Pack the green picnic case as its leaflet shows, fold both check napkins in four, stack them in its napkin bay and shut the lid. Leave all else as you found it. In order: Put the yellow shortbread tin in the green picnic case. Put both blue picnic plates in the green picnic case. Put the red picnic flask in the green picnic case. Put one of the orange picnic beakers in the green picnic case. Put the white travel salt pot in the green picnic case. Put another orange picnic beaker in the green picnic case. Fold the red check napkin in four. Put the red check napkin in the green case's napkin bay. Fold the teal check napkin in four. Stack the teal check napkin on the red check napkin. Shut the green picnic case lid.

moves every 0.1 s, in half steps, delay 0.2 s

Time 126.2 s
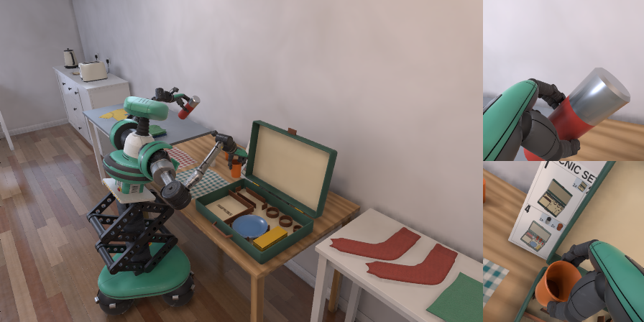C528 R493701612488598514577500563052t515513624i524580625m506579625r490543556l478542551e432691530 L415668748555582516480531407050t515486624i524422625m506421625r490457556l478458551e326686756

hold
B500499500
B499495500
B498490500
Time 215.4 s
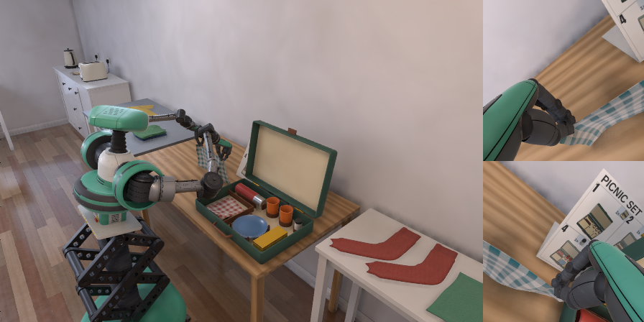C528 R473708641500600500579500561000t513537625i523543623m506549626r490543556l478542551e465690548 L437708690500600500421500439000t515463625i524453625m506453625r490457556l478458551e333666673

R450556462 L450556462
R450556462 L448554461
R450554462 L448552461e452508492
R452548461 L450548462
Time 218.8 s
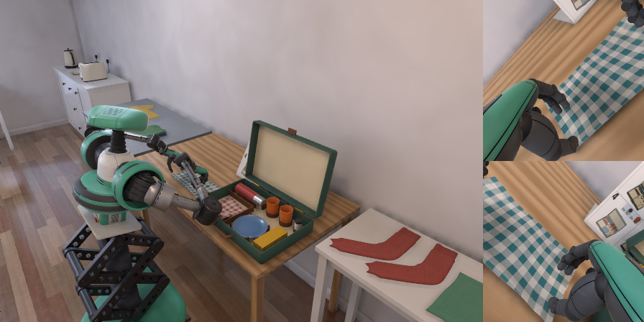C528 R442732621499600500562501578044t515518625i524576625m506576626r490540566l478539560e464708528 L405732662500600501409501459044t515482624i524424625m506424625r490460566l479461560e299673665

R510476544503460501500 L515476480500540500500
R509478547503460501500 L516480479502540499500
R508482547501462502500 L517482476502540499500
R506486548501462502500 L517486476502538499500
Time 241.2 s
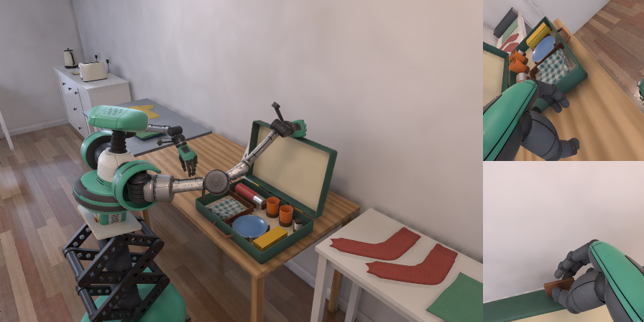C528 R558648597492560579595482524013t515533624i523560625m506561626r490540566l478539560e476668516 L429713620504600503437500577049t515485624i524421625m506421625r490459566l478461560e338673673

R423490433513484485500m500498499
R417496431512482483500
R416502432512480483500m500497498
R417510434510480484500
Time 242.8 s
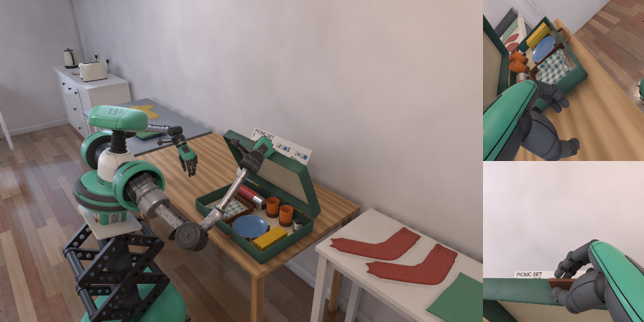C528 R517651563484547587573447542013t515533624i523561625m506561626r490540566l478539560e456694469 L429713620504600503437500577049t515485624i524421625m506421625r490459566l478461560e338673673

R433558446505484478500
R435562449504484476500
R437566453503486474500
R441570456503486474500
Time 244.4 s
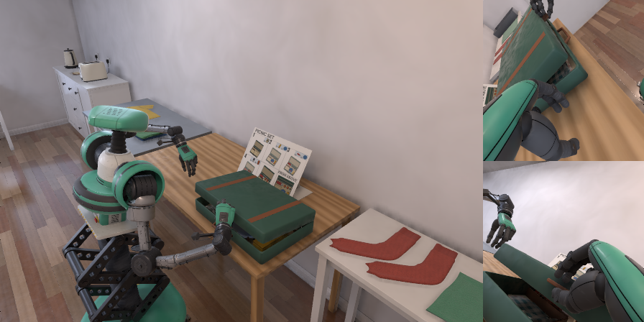C528 R476712530494550587509414550014t515532625i523560625m506561625r490540566l478539560e405739486 L429713620504600503437500577049t515485624i524421625m506421625r490459566l478461560e338673673

R496542497500498487500e484494486
R496540497499498489500e488494488
R497524499499500494500t500505499e493494490
R500508500
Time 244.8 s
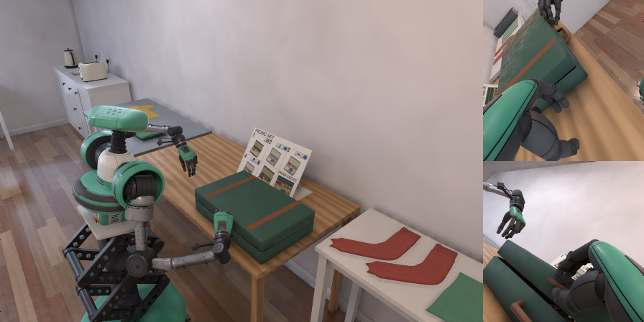C528 R475721529498549587501413549014t515532625i523560625m507561625r490540566l478539560e401738485 L429713620504600503437500577049t515485624i524421625m506421625r490459566l478461560e338673673

Rt500499500
hold
Rt500495500i500502500m500502500
Rt500493501i500506500m499506500
Rm499507500
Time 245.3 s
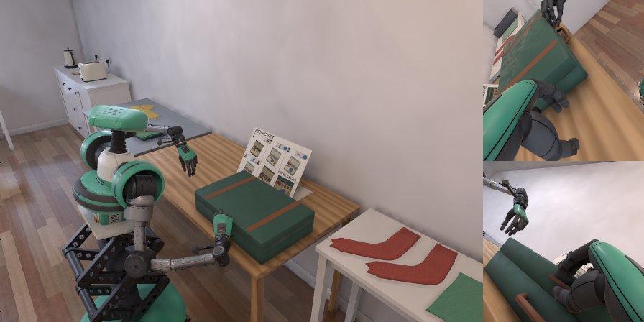C528 R475723529499550587499413550011t515535624i523560625m507561625r490540566l478539560e400738484 L429713620504600503437500577049t515485624i524421625m506421625r490459566l478461560e338673673

Rt500496500m499508500
Rm500507501
Rm500507502
R500498500
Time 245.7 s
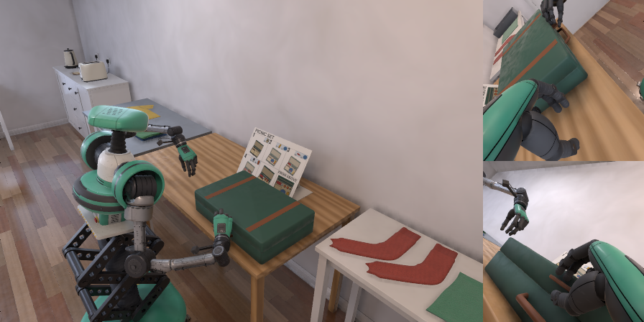C528 R475724529499550587499413550023t515528625i523566625m506565624r490540566l478539560e400738484 L429713620504600503437500577049t515485624i524421625m506421625r490459566l478461560e338673673

R491498486
R483498470m500506502
R489496454m500499500
R502492441m500496499
R516488428
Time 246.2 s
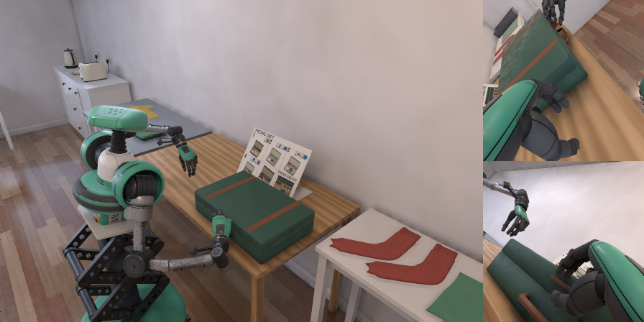C528 R473723526499550587499413550026t515527624i523566625m506571626r490540566l478539560e398737483 L429713620504600503437500577049t515485624i524421625m506421625r490459566l478461560e338673673

R525486423
R525486428
R520488437
R512492461
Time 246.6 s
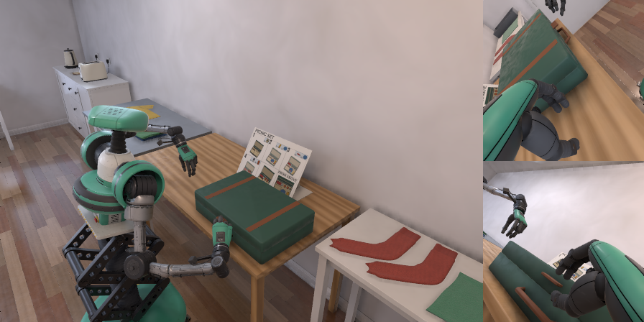C528 R476721511499549587499413549024t515527624i523566625m506567625r490540566l478539560e403735478 L429713620504600503437500577049t515485624i524421625m506421625r490459566l478461560e338673673

hold
hold
R501500502
hold
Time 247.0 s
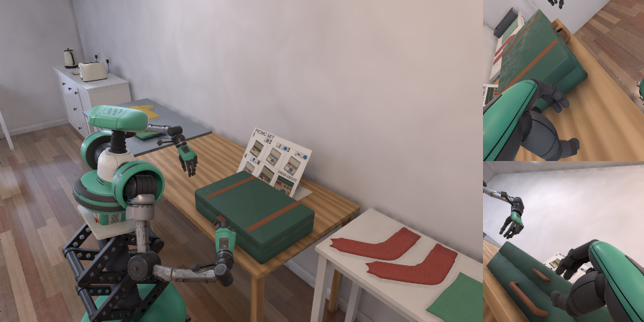C528 R479720503499549587499413549024t515527624i523566625m506567625r490540566l478539560e407732474 L429713620504600503437500577049t515485624i524421625m506421625r490459566l478461560e338673673

hold
hold
hold
hold
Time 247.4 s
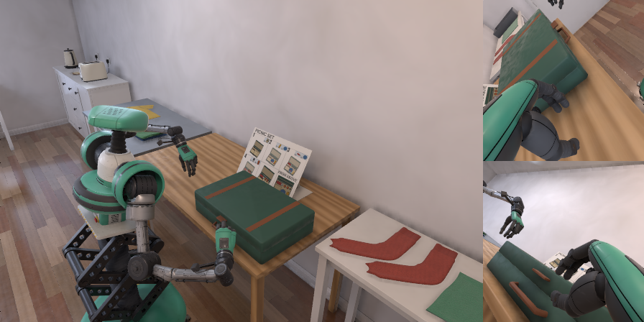C528 R479720503499550587499413550024t515527624i523566625m506567625r490540566l478539560e407732474 L429713620504600503437500577049t515485624i524421625m506421625r490459566l478461560e338673673

hold
hold
hold
hold
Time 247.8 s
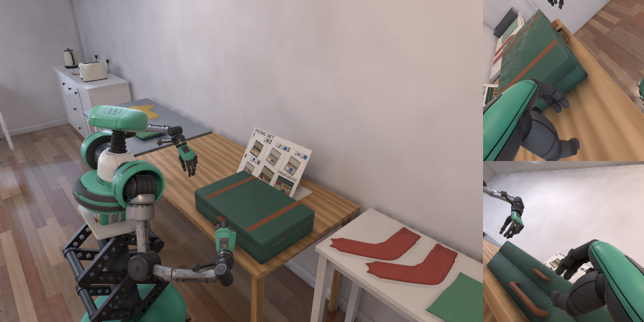C528 R479720503499550587499413550024t515527624i523566625m506567625r490540566l478539560e407732474 L429713620504600503437500577049t515485624i524421625m506421625r490459566l478461560e338673673

done
